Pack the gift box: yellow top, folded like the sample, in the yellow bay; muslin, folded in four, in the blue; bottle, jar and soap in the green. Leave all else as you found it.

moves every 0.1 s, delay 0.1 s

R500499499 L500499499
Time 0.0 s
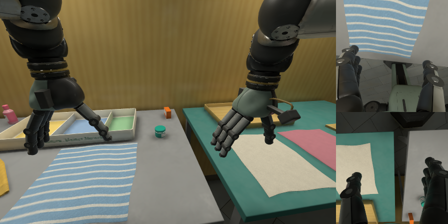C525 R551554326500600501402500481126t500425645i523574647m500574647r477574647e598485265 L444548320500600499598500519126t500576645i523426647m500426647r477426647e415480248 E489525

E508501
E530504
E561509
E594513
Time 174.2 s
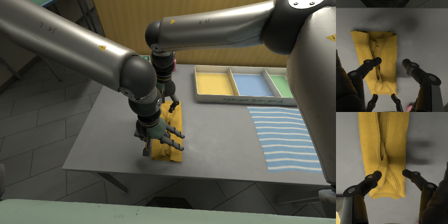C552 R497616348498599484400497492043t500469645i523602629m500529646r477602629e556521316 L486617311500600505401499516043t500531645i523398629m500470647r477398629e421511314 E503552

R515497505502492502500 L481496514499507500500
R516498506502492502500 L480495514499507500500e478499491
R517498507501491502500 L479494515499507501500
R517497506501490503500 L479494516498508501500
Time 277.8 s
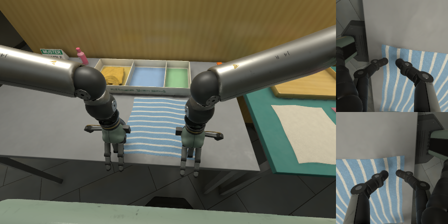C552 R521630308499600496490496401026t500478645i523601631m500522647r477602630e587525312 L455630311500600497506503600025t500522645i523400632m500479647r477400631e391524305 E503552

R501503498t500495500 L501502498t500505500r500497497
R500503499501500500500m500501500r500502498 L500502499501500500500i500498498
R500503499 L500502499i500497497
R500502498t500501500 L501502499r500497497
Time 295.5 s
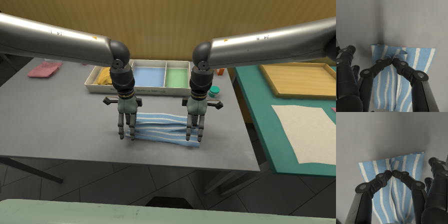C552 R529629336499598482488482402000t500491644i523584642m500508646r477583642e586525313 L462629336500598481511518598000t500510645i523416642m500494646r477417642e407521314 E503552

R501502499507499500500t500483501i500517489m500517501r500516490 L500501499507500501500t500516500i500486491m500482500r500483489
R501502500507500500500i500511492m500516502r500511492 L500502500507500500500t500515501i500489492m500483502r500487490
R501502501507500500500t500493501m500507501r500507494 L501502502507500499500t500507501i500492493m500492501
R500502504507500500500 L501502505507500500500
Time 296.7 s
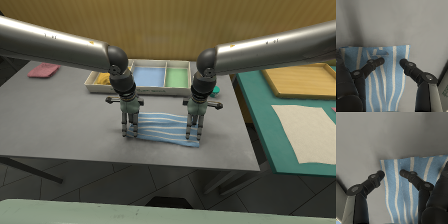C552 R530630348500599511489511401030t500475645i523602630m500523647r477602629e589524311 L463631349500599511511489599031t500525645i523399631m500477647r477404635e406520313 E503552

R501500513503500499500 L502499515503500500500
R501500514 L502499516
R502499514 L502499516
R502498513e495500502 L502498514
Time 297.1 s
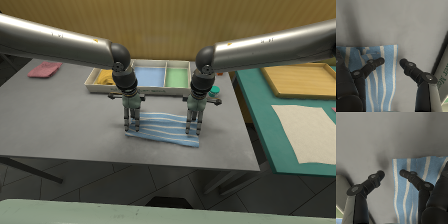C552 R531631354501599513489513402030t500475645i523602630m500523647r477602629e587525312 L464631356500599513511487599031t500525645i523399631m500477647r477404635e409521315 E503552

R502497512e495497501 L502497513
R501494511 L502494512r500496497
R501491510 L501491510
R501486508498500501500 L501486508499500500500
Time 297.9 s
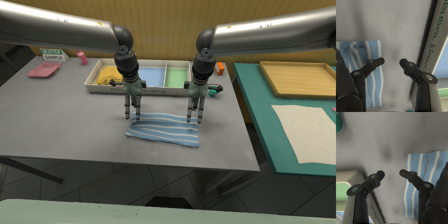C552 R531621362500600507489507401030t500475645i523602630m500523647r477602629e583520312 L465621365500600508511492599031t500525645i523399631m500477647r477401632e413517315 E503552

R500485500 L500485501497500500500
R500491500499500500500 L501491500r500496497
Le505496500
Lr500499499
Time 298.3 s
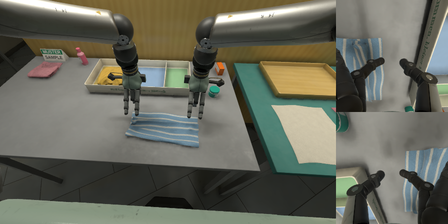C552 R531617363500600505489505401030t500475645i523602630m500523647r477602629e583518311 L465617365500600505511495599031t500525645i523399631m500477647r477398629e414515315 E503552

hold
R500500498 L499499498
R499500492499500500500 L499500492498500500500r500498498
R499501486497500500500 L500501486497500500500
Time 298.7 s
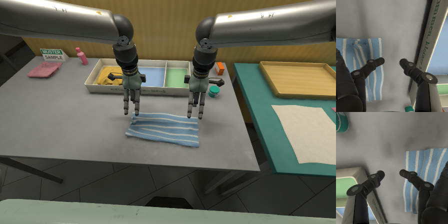C552 R531617361500600504489504401030t500475645i523602630m500523647r477602629e583518311 L465617364500600504511496599031t500525645i523399631m500477647r477399631e414515314 E503552

R499501482495500500500 L500501482496500500500
R498501479495500500500 L499501480495500500500
R497501476494500500500 L499502477494500500500
R497502474494500500500 L500502474493500500500
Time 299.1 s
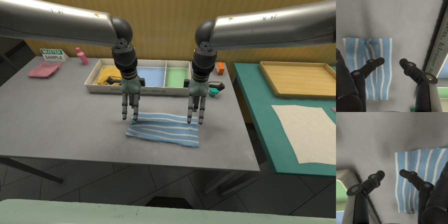C552 R530618353500600496489496401030t500475645i523602630m500523647r477602629e584519311 L465618356500600497511503599031t500525645i523399631m500477647r477399631e412515314 E503552

R497502471493500500500e502501500 L500502472493500500500
R497503469492500500500e502501500 L500503470492500500500
R497503470492500500500e502504501 L500504470492500500500
R497505471493500500500e502505501 L499506472493500500500
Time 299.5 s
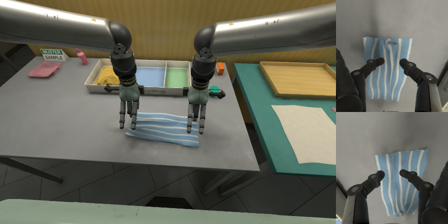C552 R529620340500599486489486402030t500475645i523602630m500523647r477602629e586519311 L465620343500599486511514598031t500525645i523399631m500477647r477399631e410516313 E503552

R498508475494500500500 L499509476494500500500
R498512479496500500500 L500512480496500501500
R498515485 L500515485
R499517488499500501500 L500516489499500500500
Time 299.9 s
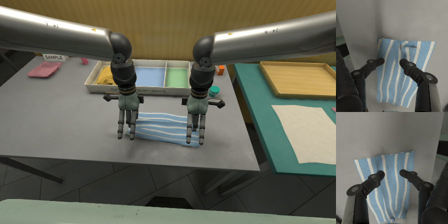C552 R528625331500598480489480403030t500475645i523602630m500523647r477602629e587523312 L464625335499598480511520597031t500525645i523399631m500477647r477399631e408519314 E503552

R499516491 L500516492
R499514493 L500514494
R500508496 L500508496
hold
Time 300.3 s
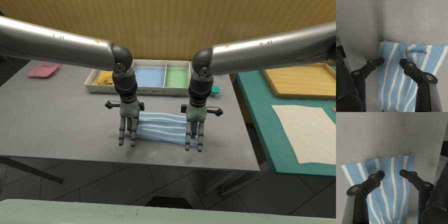C552 R527631328499598479489479403030t500475645i523602630m500523647r477602629e587526313 L464631332499598479511521597031t500525645i523399631m500477647r477399631e408523315 E503552

hold
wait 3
R500500499
L500500498
R500500499
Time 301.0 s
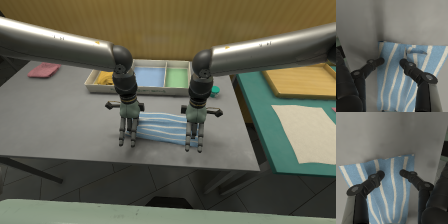C552 R527631328499598479489479403030t500475645i523602630m500523647r477602629e587527313 L464631332499598479511521597031t500525645i523399631m500477647r477399631e408523315 E503552

R500500499
R500501499
L500500499
hold
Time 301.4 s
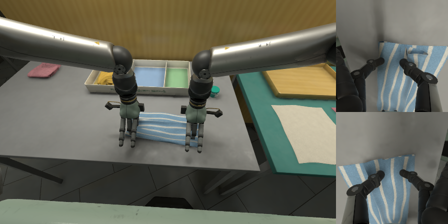C552 R527631328499598479489479403030t500475645i523602630m500523647r477602629e587527313 L464631332499598479511521597031t500525645i523399631m500477647r477399631e408523315 E503552

R500500499
hold
hold
L501500499
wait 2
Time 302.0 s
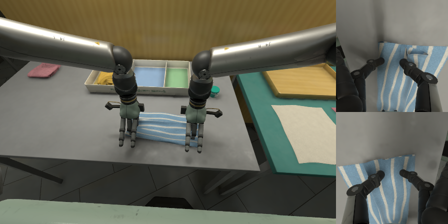C552 R527631328499598479489479403030t500475645i523602630m500523647r477602629e587527313 L464631332499598479511521597031t500525645i523399631m500477647r477399631e408523315 E503552

Rt500500499
R501500498
L500500498
R500501499
L500500499
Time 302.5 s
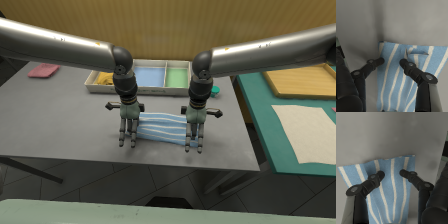C552 R527632328499598479489479403030t500476644i523602630m500523647r477602629e587527313 L464631332499598479511521597031t500525645i523399631m500477647r477399631e408524315 E503552

Rt500499501 L500500499
R500501498 L500501499
hold
hold
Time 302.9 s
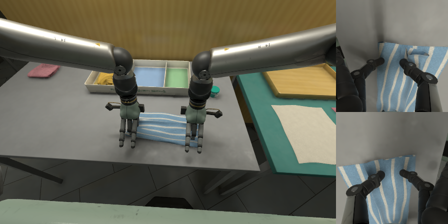C552 R527632328499598480489480403029t500476645i523602630m500523647r477602629e587527313 L464632332499598479511521597030t500525645i523399631m500477647r477399631e408524315 E503552

R501500499
hold
Lt500499499
Rt500498501
R501501500 L500500500
R501500502 L501500502
R501500503 L501499504t500501500
R501501504t500497501 L501499505
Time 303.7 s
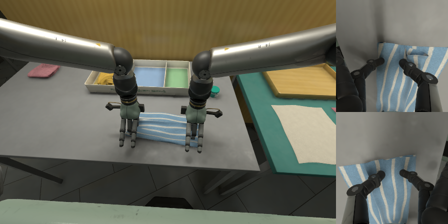C552 R527632329499598479489479403029t500476645i523602630m500523647r477602629e587527313 L465632333499598479511521597029t500524644i523399631m500477647r477399631e408524316 E503552

R501501503 L500500505
R501501503 L500500505
R501501503t500496501 L500500505
R501500504 L501500505t500500501
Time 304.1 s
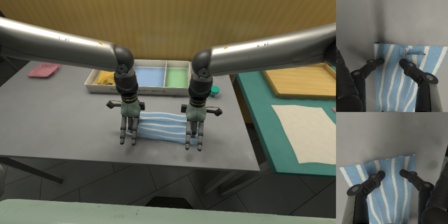C552 R528632331499598480489480403029t500477645i523602630m500523647r477602629e586527313 L465632335499598479511521597030t500524644i523399631m500477647r477399631e409524316 E503552

R502501504 L501500505
R502501503t500496501 L500500505t500501501
R501501502t500495501 L500500503
hold
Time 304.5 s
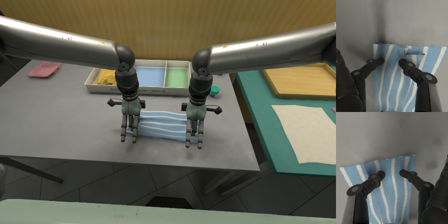C552 R528632333499598479489479403029t500476645i523602630m500523647r477602629e586527314 L465632338499598479511521597029t500523645i523399631m500477647r477399631e410525317 E503552

L500500500t500503501
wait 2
Lt500503501
R501502499502500499500t500495501 L500501499502500500500t500504501
R501503499505500499500 L500502498505500500500
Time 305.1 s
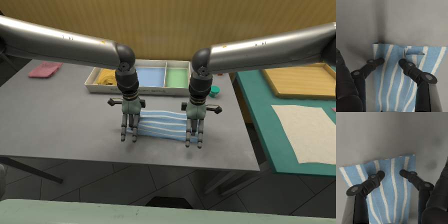C552 R528632333499598480489480403030t500476645i523602630m500523647r477602629e586527314 L465632338499598479511520597029t500523645i523399631m500477647r477399631e410524317 E503552

R501503498507500499500 L500503498507500499500
R501503497508500499500 L500502498507500499500
R500503497508500499500 L500502498507500499500t500505501
R501503498508500499500t500495501 L500503498507499499500
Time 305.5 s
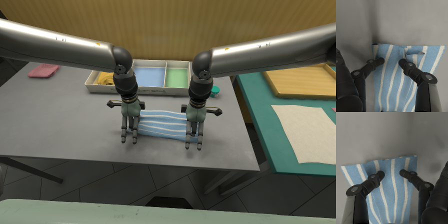C552 R528632333501600491489491401030t500475645i523602630m500523647r477602629e588526313 L465633338500599489512511599029t500524645i523399631m500477647r477399631e406524315 E503552

R501503498508500499500 L500503498508499499500
R501503498508500499500 L500503498508500499500
R501502499506500499500 L500502499505500500500
R501502499 L500502499502500500500
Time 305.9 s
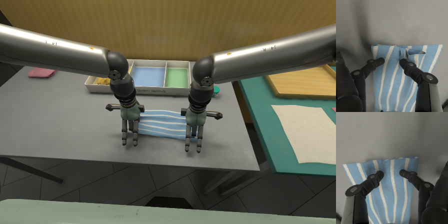C552 R528633333502600503489503401032t500473645i523602630m500523647r477602629e588526313 L465633338502600501511499599030t500526645i523399631m500478646r477399631e404524314 E503552

Rt500499500m500499500
Rt500505499i500499501m500494499r500498502 Lt500501500
R501503500t500509498i500496503m500489497r500495504
Rt500510497i500492506m500488496r500494505 Lt500499500
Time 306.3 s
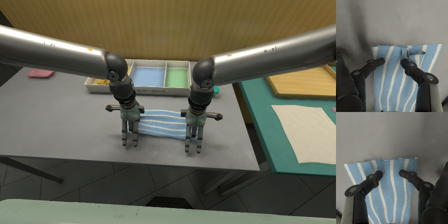C552 R528633333503600504489504401028t500473645i523602630m500520646r477601630e588526313 L465634338502600501511499599032t500527645i523399631m500478646r477399631e403524314 E503552

Rt500507498m500493498r500494505 L500503499t500497499i500499499m500503500r500499499
Rt500504500i500494505m500499501r500494505 Lt500493498i500501501m500508498r500501501
Rt500501501i500493504m500503502r500493505 Lt500492498i500505504m500509498r500505504
Rt500500501i500494504m500503502r500494504 Li500507506r500507505
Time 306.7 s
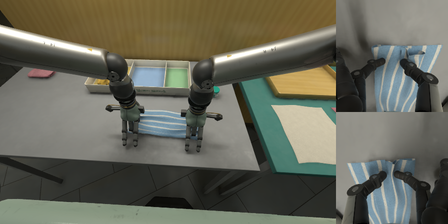C552 R528634333503600504489504401013t500481643i523594636m500512644r477594636e588526313 L465634338502600501511498599024t500524644i523400632m500482645r477401632e403525314 E503552

Ri500499500r500497502 Lt500497500i500506505m500502500r500506505
Rt500499501i500503498m500502501r500501499 Li500504503m500499501r500505503
Ri500505497m500503501r500504497 Li500500499
Ri500505496r500506496 Lt500500501i500498498m500498502r500500499
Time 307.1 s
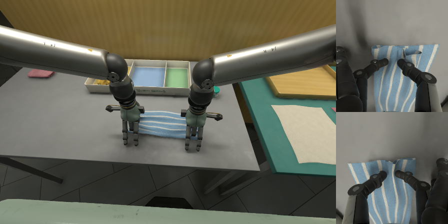C552 R528633333503600504489505401015t500480644i523591638m500513645r477591638e588526312 L465634338502600502511498599017t500520644i523407637m500485644r477408638e403525314 E503552

Rt500498501i500504497m500504501 L499501499t500502501m500496502r500497498
R500501500t500492501i500505496m500511502r500505496 L500501500t500508501i500497498m500489502r500493495
R501501501t500485501i500507495m500518502r500506495 L500502501t500514501i500490492m500482502r500492494
R501502502t500483501i500506495m500519501r500506495 L500502502t500516501m500481502r500492493
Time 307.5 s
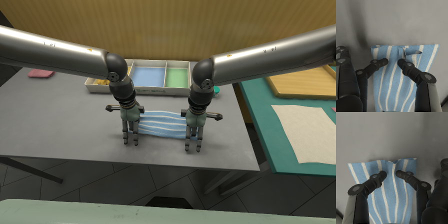C552 R528633333503600504489504401022t500478644i523597633m500518645r477597634e588526313 L465634338502600502511498599023t500523644i523408638m500482645r477405635e403525314 E503552

R501502502t500485500m500519501 L500502502t500514500i500493494m500481501
R501502501t500488500i500501499m500517501 L500502501t500512500m500482501
R501502501t500491500m500516502 L500502500t500506500i500496496m500484501
R501502501t500497500i500503498m500514501 L500502501t500501500m500486501r500499500
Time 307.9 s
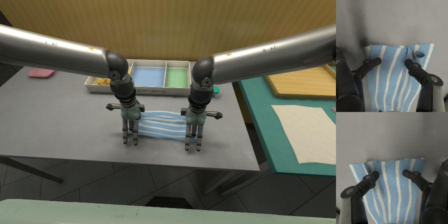C552 R528633335503600504489504401053t500461645i523600632m500532645r477602630e588526312 L465634340502600501511498599054t500538645i523402633m500467645r477398629e404525314 E503552

R500502501t500502500i500503497 L500502501t500498500i500497498
R500502501i500501499m500498501 L500502501t500497500i500496497m500502501r500501501
R501502500t500509499i500498502m500486499r500497503 L500502500t500493499i500499499m500514499r500504503
Rt500514498i500494505m500475496r500494505 Lt500487498i500503502m500524497r500506505
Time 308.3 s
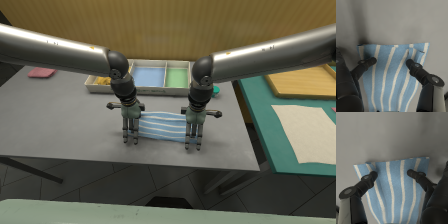C552 R528633336503600503489503401059t500462645i523602630m500538645r477602630e588526313 L465634341502600501511499599059t500537645i523399631m500461646r477398630e404525314 E503552

Rt500516497m500474494r500494505 Lt500485497i500506505m500526495r500506505
Rt500511498i500494505m500485497r500494505 Lt500489498i500506505m500515498r500506505
Rt500507500i500494505m500496501r500494505 Li500505503m500505500r500506505
Rt500503501i500493505m500502503r500493505 Lt500497501i500504503m500499503r500507505
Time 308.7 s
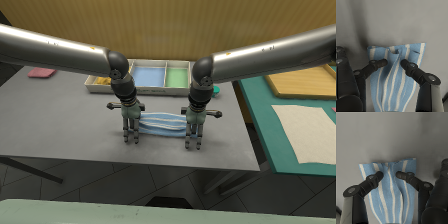C552 R529634336503600504489504401020t500475642i523596635m500513641r477596635e588526312 L465634341502600501511498599021t500524643i523407637m500486642r477405635e404525314 E503552

Ri500495503m500503503r500496503 Lm500497502r500507504
R500500499t500500501i500499500m500503502r500499500 Lm500497502r500502501
Ri500500499m500503502r500502499 Li500497497r500501500
Rr500504497 Lt500500501i500495496m500497502r500498499
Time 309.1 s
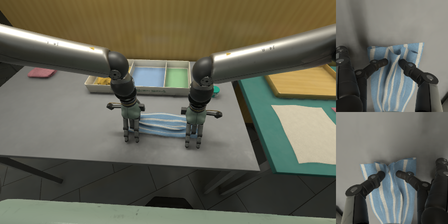C552 R529633336503600504489504401021t500477644i523590639m500516644r477590639e588526313 L465634341502600502511498599021t500523643i523410639m500484644r477411639e404525314 E503552

Ri500503498r500507495 Li500493495r500496497
Rt500499501i500505497m500502501r500507494 Li500492494r500494496
Ri500506496m500503501r500506495 Li500493494r500494496
R500500499i500505497 Li500495496r500495496
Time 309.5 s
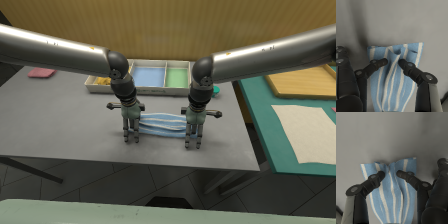C552 R529633336503600504489504401022t500477644i523593636m500516645r477595636e588526313 L465634341502600502511498599021t500522644i523404635m500484645r477407636e404525314 E503552

Ri500504497r500505496 L500500499i500496497r500496497
R500499499i500503498m500502501r500505496 L500499499
R500498499i500503498 Li500497497m500497501r500497498
R501498499 L500498499
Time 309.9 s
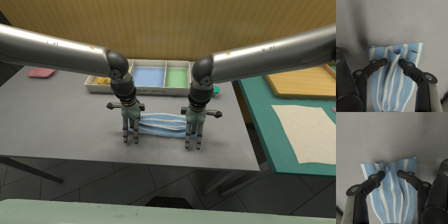C552 R528633336503600504489504401024t500476644i523597634m500518646r477599632e588526312 L465634341502600501511498599022t500523644i523402633m500483645r477401633e404525314 E503552

R501497499r500502498 L500497499r500499499
R500496499 L501496499i500496497r500499499
R500495499 L501495499t500503501m500495501r500497497
R501492499499501502500 L500492499500500501500t500506501m500492501
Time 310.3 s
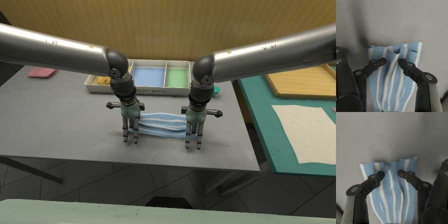C552 R528632336503600504489504401025t500476645i523599633m500519646r477599632e588525312 L465633340502600501511498599024t500523644i523402633m500481646r477401633e404524314 E503552

R501488499498501503500 L500488499499500502500t500509500i500496496m500489500
R501485498t500498501i500504496m500505501r500504496 L501484498t500511500m500488500
R501483495t500495501m500509501 L501483496t500510500i500496496m500490500
R498485490t500491500m500511500 L499484493i500496496
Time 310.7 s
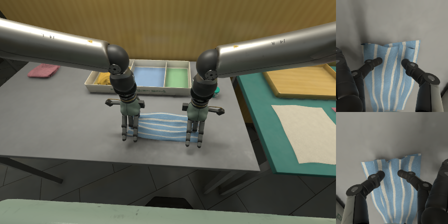C552 R529627335500600502488502401028t500475645i523599632m500521646r477599632e591522310 L465627340500600500511500599045t500532645i523401632m500469647r477400632e404521312 E503552

R496489485t500489500m500512500 L497487489500501500500i500496496
R497493481t500491500m500509500 L496492486r500496496
R498496480 L497495486500501500500
R499498486 L499498490
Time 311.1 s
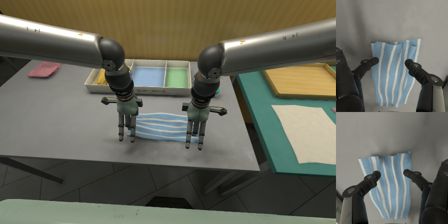C552 R528623329500600502488502401051t500465645i523599632m500534647r477599632e592520309 L464623336500600501512499599054t500537645i523401632m500465647r477400632e401518310 E503552

L500499495
hold
hold
R500502497t500501500m500499500r500504497 L500501497t500499500i500496497m500501500r500497498
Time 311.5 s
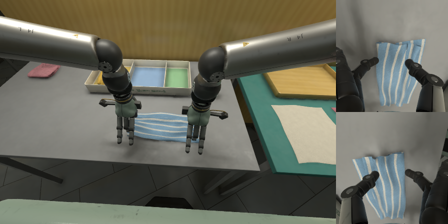C552 R527622327500600502488502401053t500464645i523599632m500535647r477599632e592520309 L463623334500600500513499599055t500537645i523401633m500465647r477400632e401518310 E503552

R500504495500499501500t500505500m500495500 L500503494t500495500m500505500
R500505494t500508500m500492500 L500505492t500492500m500508500
R501506494t500511500m500489500 L500506491500499501500t500489500m500511500
R501507494501499500500t500504499i500503497m500494499r500499500e497501502 L500507492t500496499m500505499e503501502
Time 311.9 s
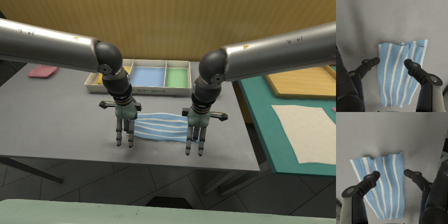C552 R527624325499600502489502401043t500468645i523599632m500530647r477602630e593522309 L463624332500600500513500599045t500532645i523398630m500470647r477398630e401520310 E503552

R501508494t500513497i500501499m500482495r500497503 L501508492t500488497i500503502m500517495r500504503
R500509494t500503500i500504497m500498500r500501499 L501508492t500498500i500500499m500502500r500499500
R501509494t500506499i500504497m500494499r500501500 L500509492499499500500t500497500i500499499m500504500r500499500
R501508496500499499500t500498501m500505502r500501499 L500509494t500489497i500503502m500514496r500503503
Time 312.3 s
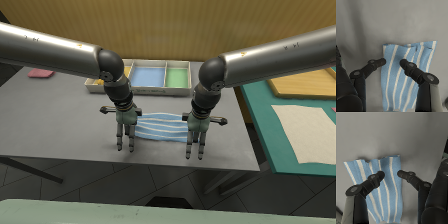C552 R527628323499600502490502401024t500477644i523600632m500519645r477602630e592523310 L463628329499600500512500599027t500525644i523399630m500480645r477399630e401521311 E503552

R500508497i500502498 L500508496500500500500t500499500i500499499m500501500r500499500
R500507498500500500500t500498501 L500507498t500502501m500494502
R500506498 L500506498i500498499
Ri500503497 L500503498
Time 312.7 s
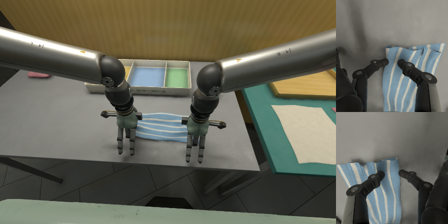C552 R528632322500600502491502400028t500476645i523600631m500522646r477602629e592526311 L463632327499600500511500599024t500522644i523398630m500481646r477399630e402523312 E503552

L500501499i500499500
Rm500501500
hold
hold
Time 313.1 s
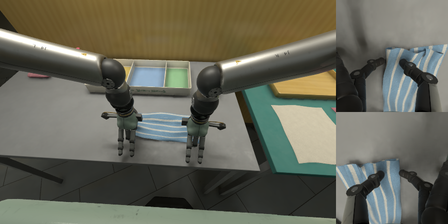C552 R527632322500600502491502400030t500475645i523601631m500523646r477603629e592526311 L463633327499600500511500599029t500524645i523398630m500477647r477398629e401524312 E503552

R500500499 L501500499
R500502499 L501501499
R501503499 L500502499
R501502499 L500502499
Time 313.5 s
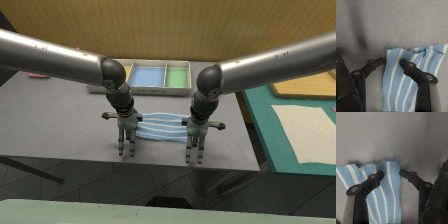C552 R527633322500600503491502400030t500475645i523601631m500523646r477603629e592526311 L463633327499600500511500599029t500524645i523399630m500477647r477398629e402524313 E503552

R500502499 L500502499
L500502499
hold
L500502499
R500503499
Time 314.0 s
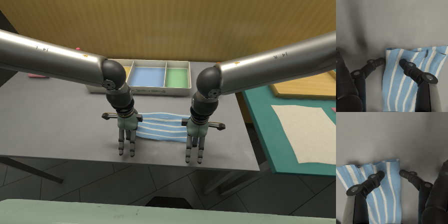C552 R527633322500600503491503400029t500475645i523601631m500523646r477603629e591527312 L463634328499600500511500599029t500524645i523399630m500477647r477398629e402524313 E503552

Rm500500501 Lt500501501
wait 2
Rt500503500i500502498m500498501 Lt500498500m500503500
R500502499t500505500m500496500 Lt500496500m500505500
Rm500495500 Lt500496500
R501502500t500505500m500495500 Lt500496500m500505500
Rt500505500m500495500 Lt500496500m500505500
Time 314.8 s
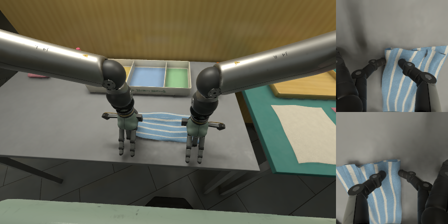C552 R527633322500600503491503400021t500480645i523600632m500519646r477603629e592526311 L463634328500600500511500599021t500521644i523399630m500482646r477398629e402524313 E503552

Rm500496500 Lt500496500m500505500
Rt500504500m500496500 Lm500505500
R500502498t500504500m500496500 Lt500496501m500505500
Rt500504500m500496500 Lm500505500
